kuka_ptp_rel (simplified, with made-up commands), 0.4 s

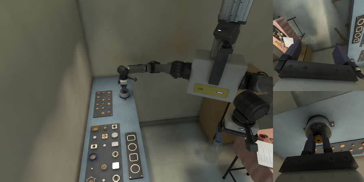R joints -59 33 76 114 68 -104 -148, 44 -659 80, 0 0 -100, 90 44 0, 23. L joints 117 16 -100 71 -65 97 -125, 580 62 386, 0 0 -100, 0 -100 0, 94. Torso joints 339. Camera 1078 -129 914, -74 -30 -60, -36 93 -1

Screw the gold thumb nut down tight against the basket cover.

R: PTP_REL {A1 7.01, A2 -1.46, A3 1.08, A4 -0.03, A5 -4.53, A6 -6.16, A7 42.74}
R: GRIP(12.5)
L: PTP_REL {A1 -0.03, A2 0.02, A3 -0.01, A4 0.09, A5 0.00, A6 -0.05, A7 0.06}
